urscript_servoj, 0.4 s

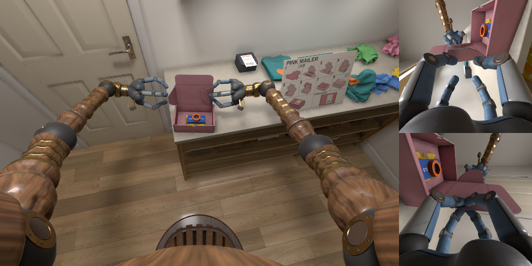R joints 34 46 -64 52 123 -75 -53, 784 -59 968, 2 98 -17, 71 10 69, 8, tips 0 -15 172, 12 -4 170, -1 12 170, -12 1 170. L joints 41 56 -82 42 143 -81 -65, 787 184 968, 3 -98 -17, -70 10 -71, 58, tips 0 39 179, 39 0 179, 0 -39 179, -39 0 179. Torso joints 449. Base. Head 0 58. Camera 107 1 1679, 53 0 -85, 0 -100 0
servoj([0.5967, 0.7950, -1.1207, 0.9157, 2.1512, -1.3073, -0.9272]) # right
rq_move(245) # right
set_thumb([0.000, -0.015, 0.172]) # right
set_index([0.012, -0.004, 0.170]) # right
set_middle([-0.001, 0.012, 0.170]) # right
set_ring([-0.012, 0.001, 0.170]) # right
servoj([0.7083, 0.9736, -1.4269, 0.7327, 2.4971, -1.4168, -1.1342]) # left
rq_move(179) # left
set_thumb([0.000, 0.039, 0.179]) # left
set_index([0.039, 0.000, 0.179]) # left
set_middle([0.000, -0.039, 0.179]) # left
set_ring([-0.039, 0.000, 0.179]) # left
set_torso([0.449])
set_base([0.000, 0.000, 0.0000])
set_head([-0.0009, 1.0115])

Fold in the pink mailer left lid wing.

servoj([0.5974, 0.7939, -1.1206, 0.9166, 2.1504, -1.3049, -0.9269]) # right
rq_move(255) # right
set_thumb([0.001, -0.013, 0.171]) # right
set_index([-0.002, 0.000, 0.160]) # right
set_middle([0.000, 0.002, 0.163]) # right
set_ring([-0.002, -0.001, 0.164]) # right
servoj([0.7083, 0.9723, -1.4272, 0.7416, 2.4948, -1.4098, -1.1246]) # left
rq_move(180) # left
set_thumb([0.000, 0.038, 0.179]) # left
set_base([0.000, 0.000, -0.0001])
